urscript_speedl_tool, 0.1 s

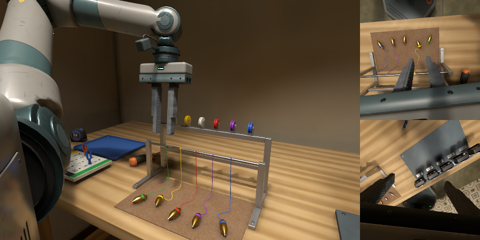R 388 -3 316, 0 100 0, 32 0 -95, 128. L -45 153 533, -6 99 -14, -90 1 43, 30. Camera 332, 0 24 97, 100 1 0

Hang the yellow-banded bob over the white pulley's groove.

speedl(in_tool([0.000, 0.000, 0.000, 0.00, 0.00, 0.00]), a=5) # right
rq_move(0) # right
speedl(in_tool([0.017, 0.001, 0.227, 0.02, 0.12, -0.43]), a=5) # left
rq_move(195) # left
